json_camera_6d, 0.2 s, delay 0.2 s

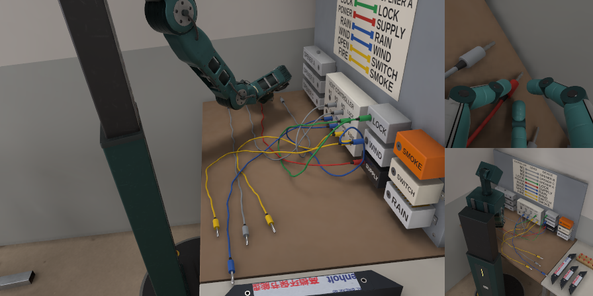R 171 -240 1445, 2 -2 100, 80 -59 -3, 24, tips 0 -21 153, 18 10 152, -18 10 153. Base. Camera 605, -11 -85 -52
{"arm": {"position": [0.171, -0.240, 1.445], "rotation": [-0.593, -0.805, -0.010, 0.805, -0.593, -0.028], "gripper": 0.024, "thumb": [0.000, -0.021, 0.153], "index": [0.018, 0.010, 0.152], "middle": [-0.018, 0.010, 0.153]}, "base": [0.000, 0.000, 0.000]}

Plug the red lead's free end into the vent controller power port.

{"arm": {"position": [0.173, -0.231, 1.460], "rotation": [-0.593, -0.805, -0.010, 0.805, -0.592, -0.028], "gripper": 0.024, "thumb": [0.000, -0.020, 0.153], "index": [0.018, 0.010, 0.152], "middle": [-0.018, 0.010, 0.153]}, "base": [0.000, 0.000, 0.000]}
